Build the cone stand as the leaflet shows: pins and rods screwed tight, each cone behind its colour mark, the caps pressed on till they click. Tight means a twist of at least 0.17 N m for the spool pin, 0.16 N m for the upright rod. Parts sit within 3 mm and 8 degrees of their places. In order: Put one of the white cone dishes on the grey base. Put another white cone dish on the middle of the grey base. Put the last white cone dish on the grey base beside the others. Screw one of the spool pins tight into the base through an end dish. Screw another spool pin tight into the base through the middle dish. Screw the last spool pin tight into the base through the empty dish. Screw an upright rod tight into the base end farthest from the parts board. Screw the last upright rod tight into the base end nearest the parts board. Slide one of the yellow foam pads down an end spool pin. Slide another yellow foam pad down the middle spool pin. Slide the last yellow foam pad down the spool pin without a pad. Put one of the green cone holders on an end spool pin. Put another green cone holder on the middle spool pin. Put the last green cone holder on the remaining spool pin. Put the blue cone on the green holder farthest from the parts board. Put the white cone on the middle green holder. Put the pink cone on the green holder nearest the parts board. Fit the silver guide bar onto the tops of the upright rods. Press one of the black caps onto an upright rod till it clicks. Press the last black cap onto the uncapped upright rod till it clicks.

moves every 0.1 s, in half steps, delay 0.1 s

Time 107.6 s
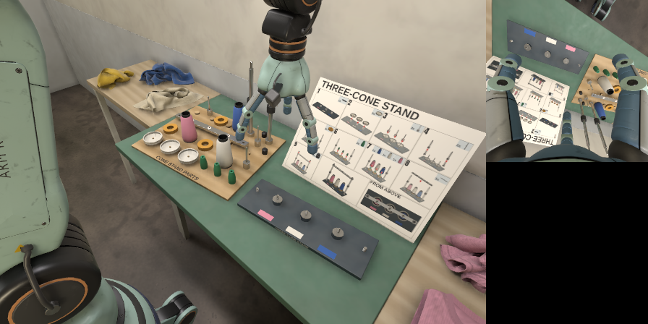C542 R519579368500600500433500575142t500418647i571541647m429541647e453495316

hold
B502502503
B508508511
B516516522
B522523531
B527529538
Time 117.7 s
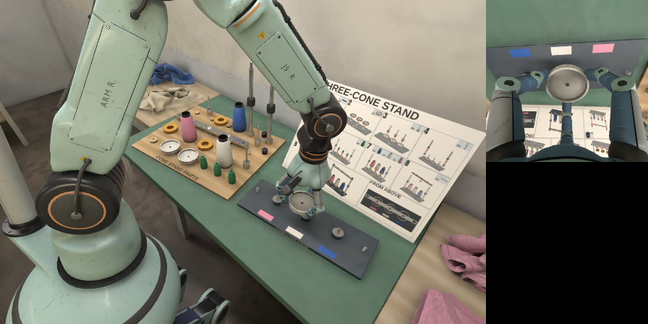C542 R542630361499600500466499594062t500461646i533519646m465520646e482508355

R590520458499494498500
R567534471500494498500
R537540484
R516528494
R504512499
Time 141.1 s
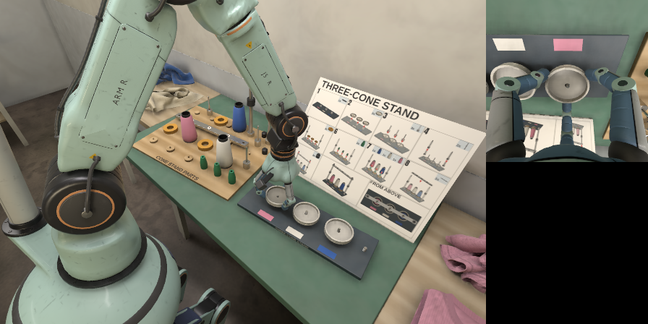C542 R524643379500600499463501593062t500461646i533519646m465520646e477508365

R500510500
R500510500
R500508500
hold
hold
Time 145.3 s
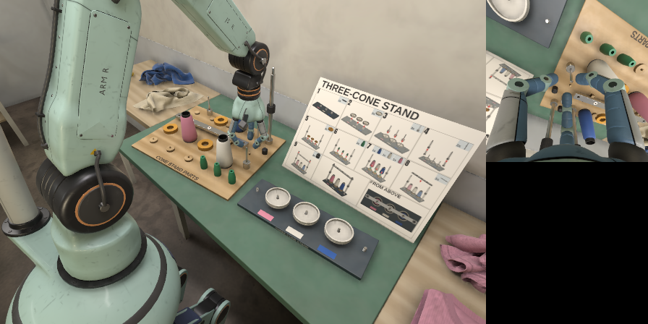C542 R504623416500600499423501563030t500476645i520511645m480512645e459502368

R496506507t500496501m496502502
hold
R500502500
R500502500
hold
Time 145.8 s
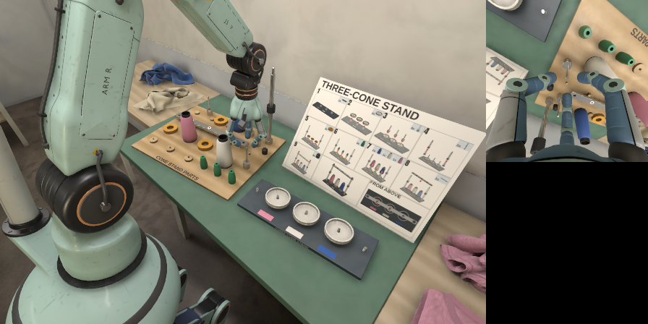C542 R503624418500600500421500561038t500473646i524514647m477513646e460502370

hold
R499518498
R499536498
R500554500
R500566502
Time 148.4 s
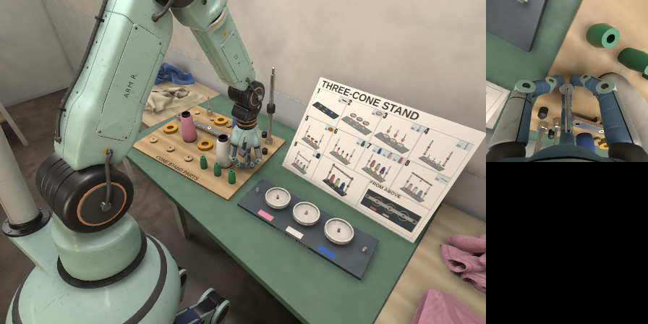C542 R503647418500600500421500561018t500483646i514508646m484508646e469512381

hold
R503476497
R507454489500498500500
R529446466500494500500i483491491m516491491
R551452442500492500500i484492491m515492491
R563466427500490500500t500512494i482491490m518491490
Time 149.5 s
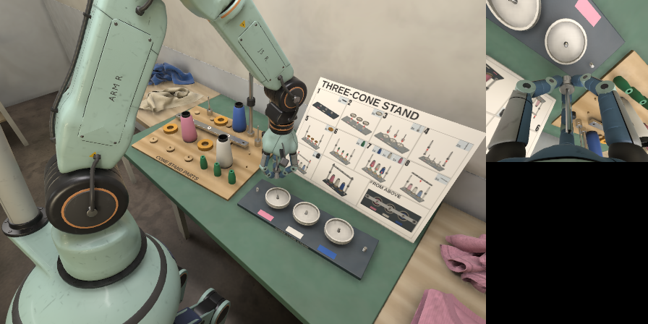C542 R528634389499600501412499548017t500484646i514508646m485508646e474506365

R574502417499488498500
R572500417499486498500
R572500417499486498500
R572502417498488500500
R569502420498488500500
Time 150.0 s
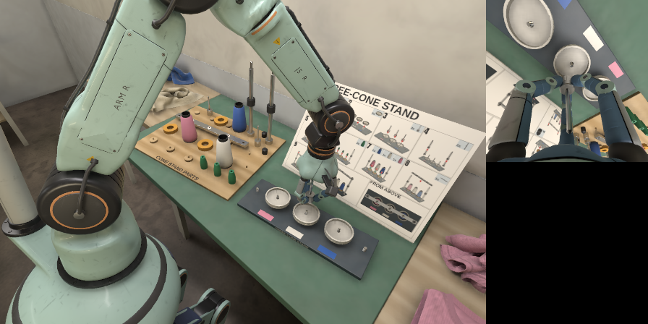C542 R547634366499600501407499537017t500484646i514508646m485508646e485511357

R565504425499488498500
R554510439499490498500
R537514458498494500500
R520510478
R506504493
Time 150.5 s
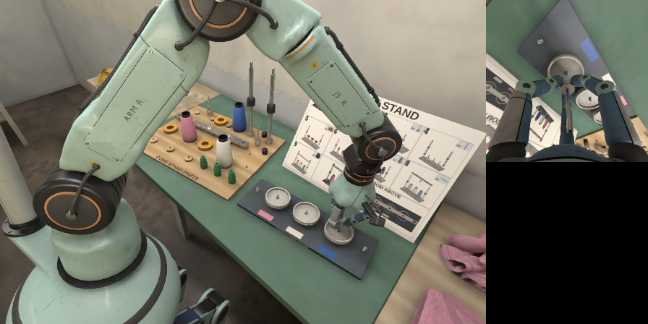C542 R560636352499600500405499530017t500484646i514508646m485508646e494516352

R500504500500500498500
hold
R500502500i478489487
hold
hold
hold
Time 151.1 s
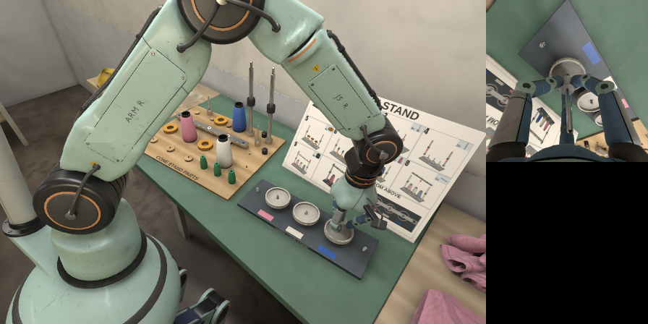C542 R560637352500600500405500530017t500484646i514508646m485508646e494516352

R498502500498500501500
R498506500
R498510500498500501500
R499510498498500501500
R500510500
R500510500t500514493i478489486m523490486
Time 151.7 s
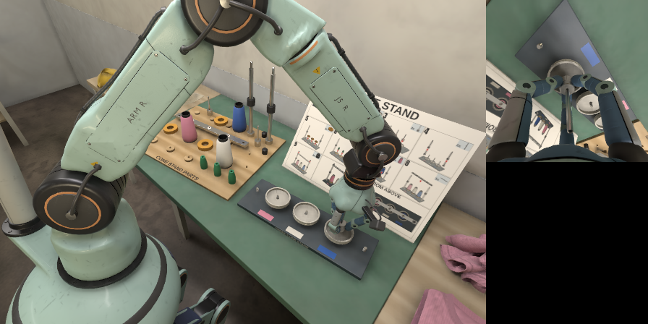C542 R559639351499600498405499530017t500484646i514508646m485508646e495517352

R500512500
R500512500
R500510500
R500500500
hold
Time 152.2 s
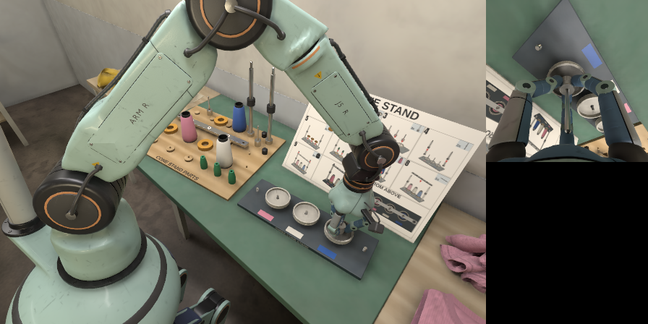C542 R559641351499600498405500530017t500484646i514508646m485508646e496519352

hold
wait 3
R498500500500502500500
R498500500500512500500
R498500500500554500500
R498500500500596498500i477491487m522490487
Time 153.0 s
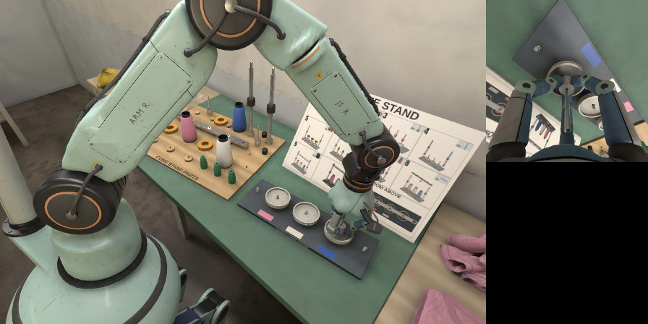C542 R559641351499600498411500546017t500483646i514507646m485508646e496518352

R498500500500614498500
R498500500500616498500
R498500500500618500500
R498500500500616500500
R498500500500616500500
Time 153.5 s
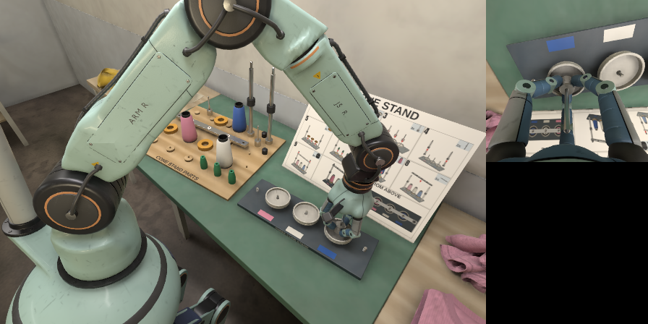C542 R559641351499600500489500599017t500484646i514508646m485509646e496518352

R498500501500618498500
R500500502500620500500
R500500502502618500500
R500500500500618500500
R500500500500618500500
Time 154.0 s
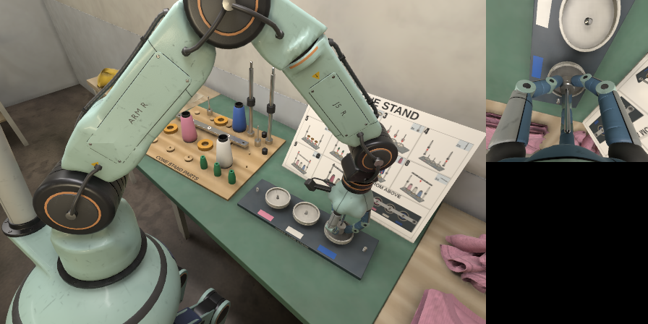C542 R559641352500600500584500554017t500484646i514508646m485509646e495518352

R500500502500618500500
R500500500500618500500
R500500500502620500500
R500500500502618500500
R500500500500620502500
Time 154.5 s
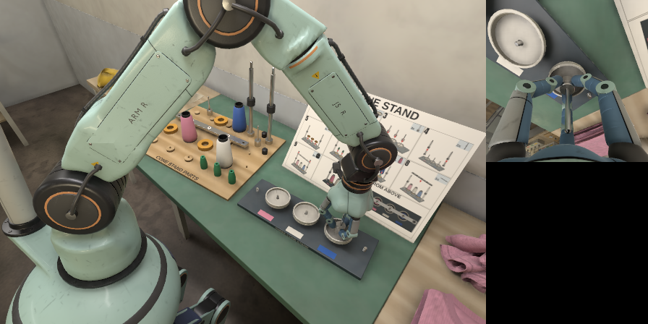C542 R559641352501600500579500439017t500484646i514508646m485509646e495518352

R500500500500618502500
R500500500500618500500
R500500500500618500500
R498500500500620500500
R498500500500620500500
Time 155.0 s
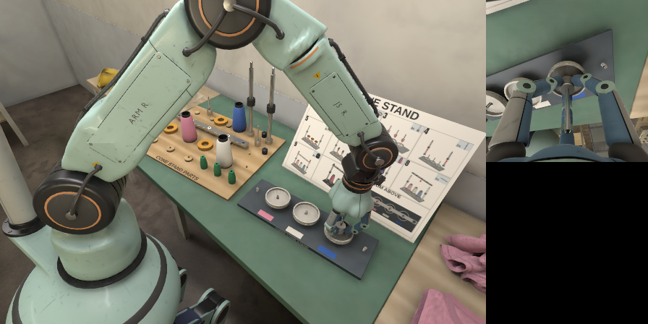C542 R559641352500600500480500402017t500484646i514508646m485509646e496518352

R498500500502616500500
R498500500502620500500
R498500500500618500500
R498500500500610502500
R498500500500568500500
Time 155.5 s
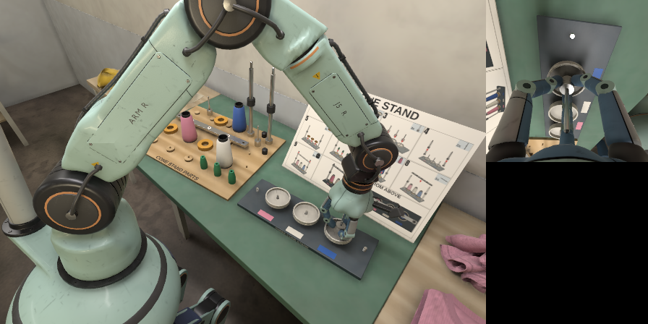C542 R559641351500600500407500462017t500484646i514508646m485509646e496518352

R498500500500526500500i476492487
hold
hold
Rt500507497i487495494m512494494
R500500502500496500500t500499500i500499500m501500500
R500500502500494500500t500498500i502501500m498501500
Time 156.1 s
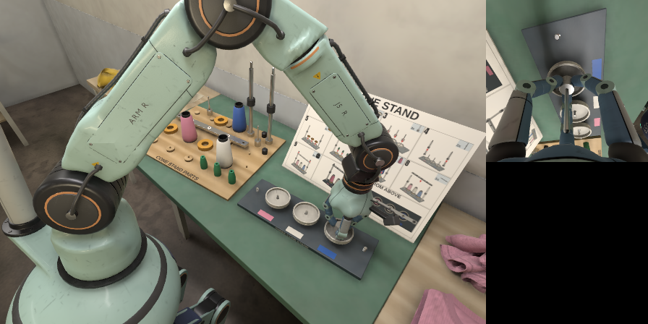C542 R559641351500600500402500482018t500483646i514508646m485509646e496518352

R500502500500486500500t500496500i503502500m497502500
R500502500500450500500t500495500i506504500m495503500
R500500500500410500500t500494500i506504500m495504500
R500500500500390500500t500497500i504502500m497502500
R500500500500386500500
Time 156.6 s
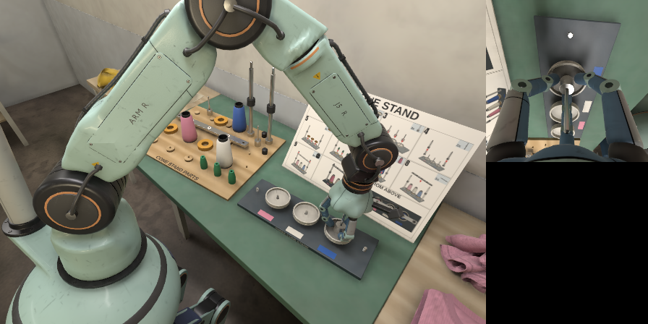C542 R559641352500600499415500448030t500477646i520511647m480511646e496518352

R498500500500388500500i500500499
R498500500500388500500i499500500
R500500500500388500500
R500500500502388500500
R500500500502388500500
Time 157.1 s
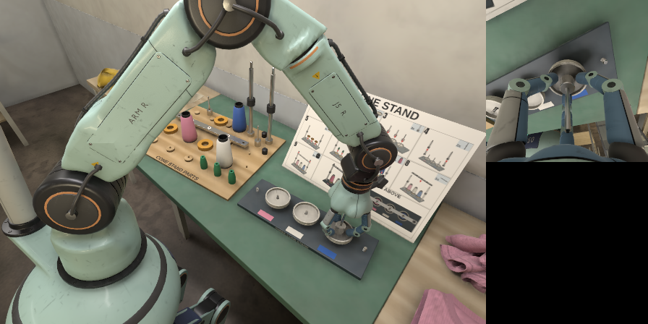C542 R559641352500600499515499401033t500476646i521512647m479512646e496518352

R500500500500388498500
R502500500500388498500
R502500500500388500500
R500500500500390500500
R500500500500386500500
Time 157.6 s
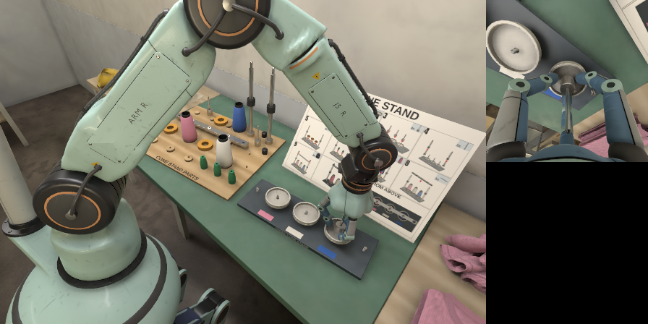C542 R559641352500600500589500454033t500476646i521512647m479512646e496518352

R500500500500386500500
R500500500500390500500
R500500500500390500500
R500500500500388500500
R500500502500386498500
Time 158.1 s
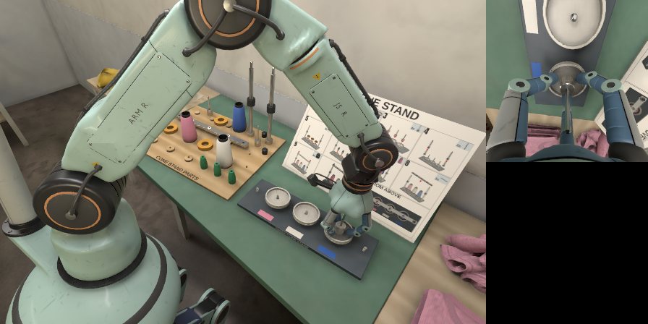C542 R559641352500600500584500555033t500476646i521512647m479512646e496518352

R500500502500388498500
R500500500498388500500
R500500500498386500500
R500500500500388500500
R498500500500388500500
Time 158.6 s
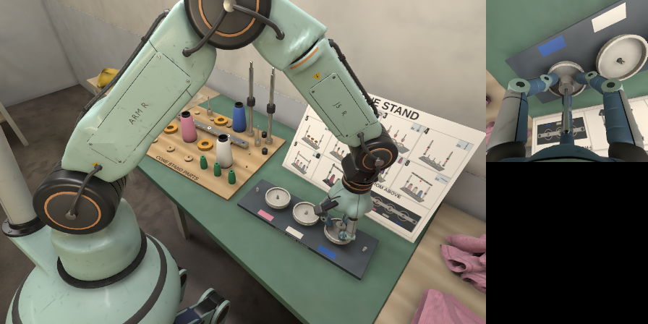C542 R559641352500600500493500600033t500476646i521512647m479512646e496518352

R498500500500388500500
R500500500500396500500
R500500500500434498500
R500500500
hold
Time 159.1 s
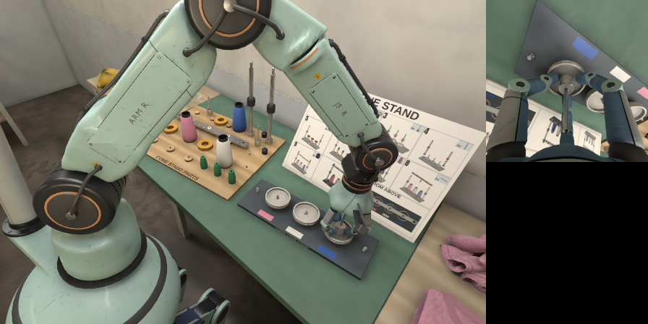C542 R559641352500600500416500554033t500476646i521512647m479512646e496518352

hold
R500500500500502500500t500504501i495497500m503498501
R500500500500504500500
R500500500500504500500t500505500i495497500m504498500
R500500500500504500500t500506500i495497500m505497500
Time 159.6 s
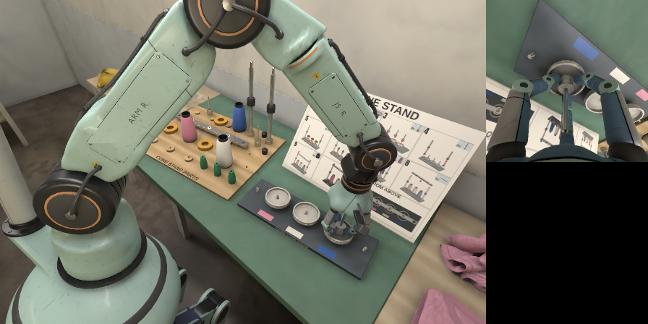C542 R559641352500600500417500556025t500479647i517510647m481511647e496518352

R500500500500506500500t500502500i495497500m505497500
R500500500500514500500i499499500m505497500
R500500500500550502500t500503499i498499499m501499499
R502502500500588502500t500510496i490494495m509495495
R502502500500608500500t500517492i481490489m516490490
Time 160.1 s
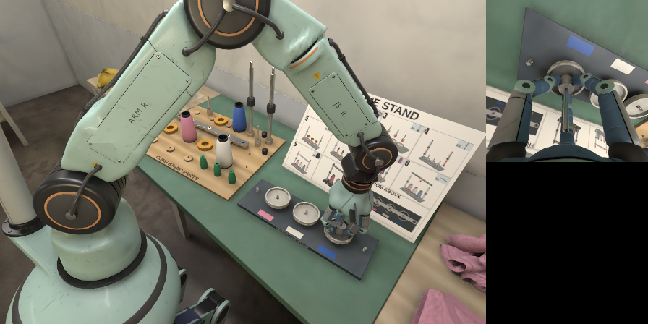C542 R559641352500600500444500583019t500481647i515508647m485509647e496518352

R500500500500612500500t500520489i476487484m521486486
R500500500500612500500t500519490
R502500500500614500500i477488486
R502498499502614500500t500518491
R500498498502612500500m519485487
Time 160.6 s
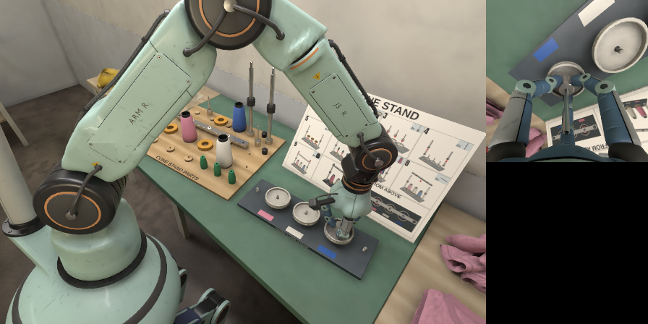C542 R559641352500600500535500594017t500483647i514507647m487510646e496518352

R500498498500612500500
R500498498500612502500
R500498498500612500500
R500500498500614500500
R500498498500612500500
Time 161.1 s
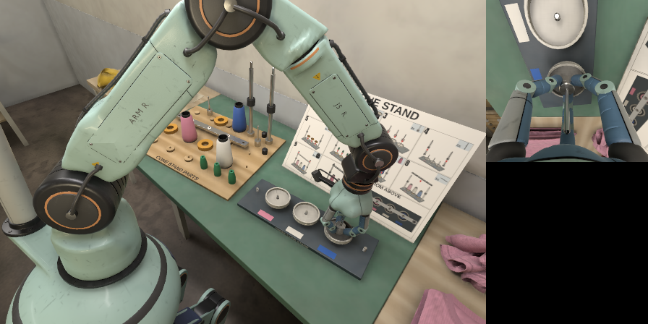C542 R559641352500600500599500516017t500483647i514508647m487510646e496518352

R500498498500612500500i476489485m518484487
R500500498500614500500
R499498498502612500500
R499498498500614500500
R498500500500612500500
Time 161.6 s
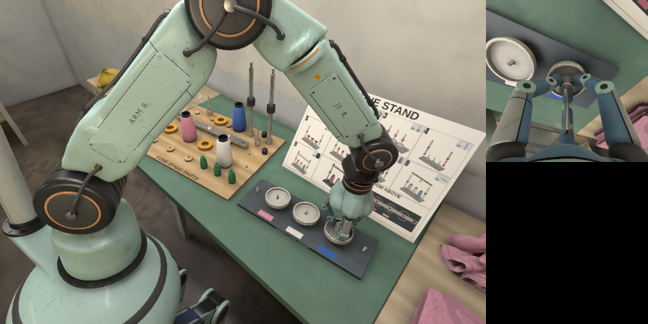C542 R559642351500600500562500421017t500483647i514508647m486509646e496518352

R498498500500612500500
R498498500500612500500
R498500500500612500500
R498498500500614500500
R498498500500612502500
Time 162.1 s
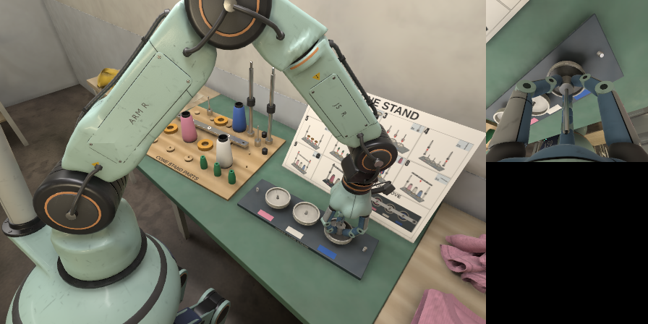C542 R559642351501600500453500412017t500483647i513508647m486509646e496518352

R500500500500614500500m519484487
R500500500500614500500
R500498502500604500500
R500498502500566500500
R500498500500524500500
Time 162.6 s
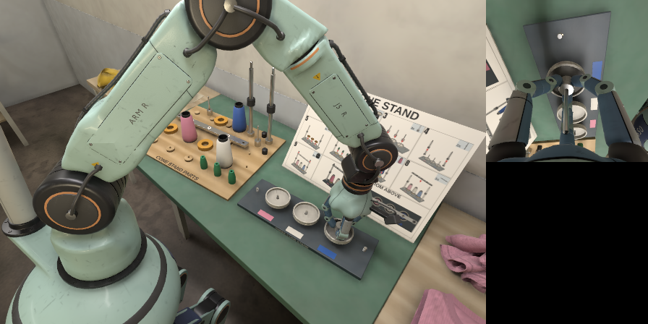C542 R559642351500600499402500481017t500483647i513508647m486509646e496518352

hold
hold
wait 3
Ri478488486m519483486
hold
hold
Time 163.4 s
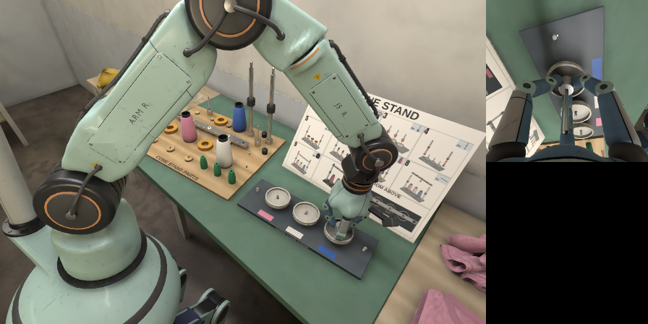C542 R559642351500600500401500486017t500483647i513508647m485508646e496518352

R500498502500498500500t500509496i488493494m510491494
R500498502500496500500t500501500i500499500m501500500
R500498500500496500500t500498500i502501500m499502500
R502498500500488500500t500496500i503502500m497503500
R500500500500450500500t500493499i507503499m494504499
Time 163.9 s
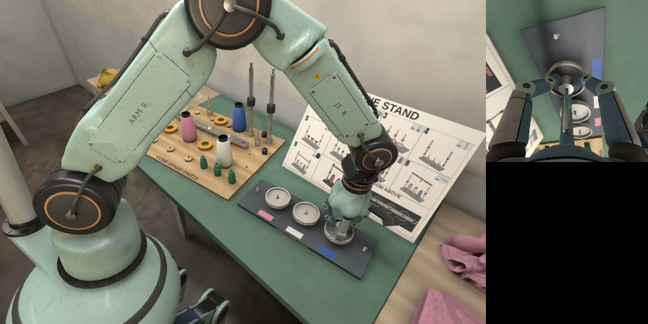C542 R559641351500600500402500482022t500480647i515510647m484509647e496518352

R500500500500410500500t500495500i507503499
R500500500500392500500i505502499m497502500
R500500500500388500500
R500500500500388500500
R500500500500386500500i500499500
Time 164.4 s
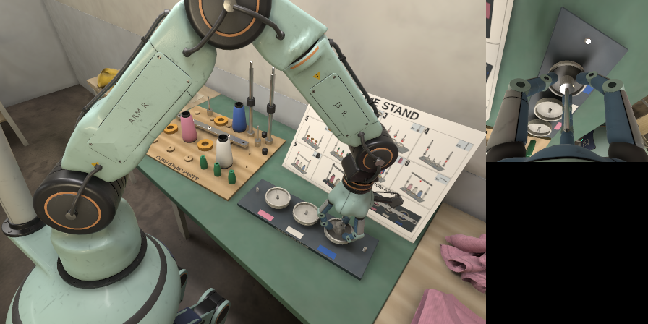C542 R559641352500600500450500414034t500475647i522513646m479513646e496518352

R500500500500386500500t500501499m500499500
R500500500500386500500
R500500500500386500500
R500500500500388500500
R500500500502388500500
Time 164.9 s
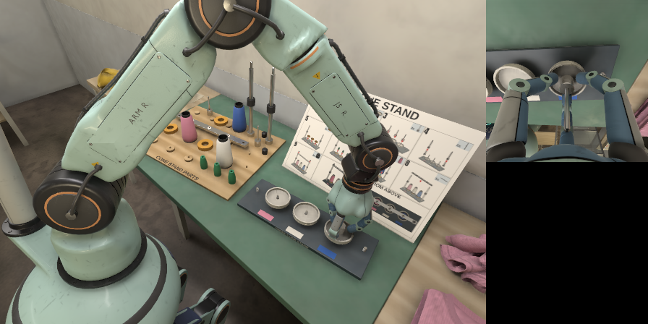C542 R559641352500600500543499410033t500476646i522512646m479512646e496518352

R500500500502388500500
R500500500500386500500
R500500500500386498500
R500500500500388498500
R500500500500388500500
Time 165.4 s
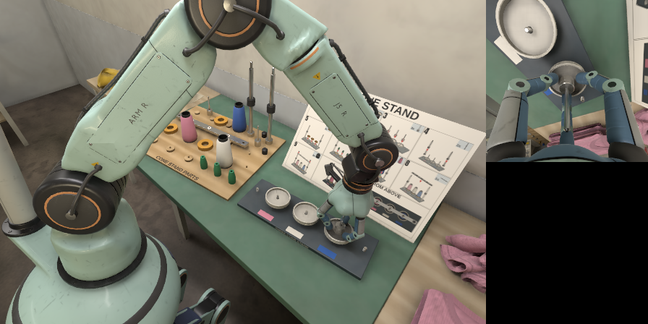C542 R559641352500600501600500503033t500476646i522512646m479512646e496518352

R502500500500388500500
R502500500500388500500
R500500500498386500500
R498500500498388500500
R498500501500388500500
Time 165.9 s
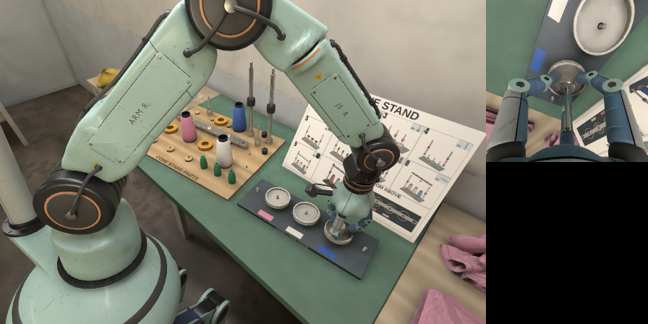C542 R560641352500600500546500589033t500476646i522512646m479512646e496518352

R500500500500388500500
R500500500500386500500
R500500500500384500500
R500500500500388498500
R500500500500396498500
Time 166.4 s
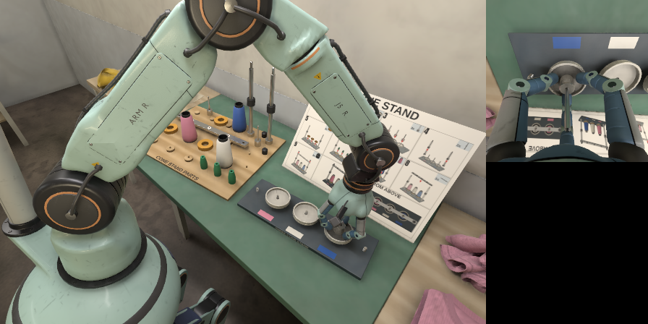C542 R559641352499600500453500588033t500476646i522512646m479512646e496518352

R500500500500436500500
R500500500500478500500
hold
hold
hold
